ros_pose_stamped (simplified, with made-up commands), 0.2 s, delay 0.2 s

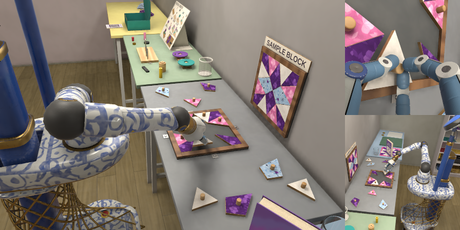R 494 -99 63, 53 49 -69, 85 -39 36, 10, tips 0 -14 147, 8 5 143, -13 8 147. Base. Camera 166 -861 685, 23 81 -55, 97 -26 2
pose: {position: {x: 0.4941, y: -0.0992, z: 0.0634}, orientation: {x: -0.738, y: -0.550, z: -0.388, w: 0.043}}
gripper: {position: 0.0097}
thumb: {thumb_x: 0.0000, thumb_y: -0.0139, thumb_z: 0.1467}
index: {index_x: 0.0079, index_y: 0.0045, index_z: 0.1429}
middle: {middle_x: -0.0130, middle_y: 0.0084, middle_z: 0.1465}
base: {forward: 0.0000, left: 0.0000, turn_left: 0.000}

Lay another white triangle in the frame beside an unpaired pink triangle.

pose: {position: {x: 0.4945, y: -0.1003, z: 0.0533}, orientation: {x: -0.739, y: -0.549, z: -0.387, w: 0.042}}
gripper: {position: 0.0000}
thumb: {thumb_x: 0.0000, thumb_y: -0.0085, thumb_z: 0.1446}
index: {index_x: 0.0076, index_y: 0.0044, index_z: 0.1427}
middle: {middle_x: -0.0083, middle_y: 0.0013, middle_z: 0.1434}
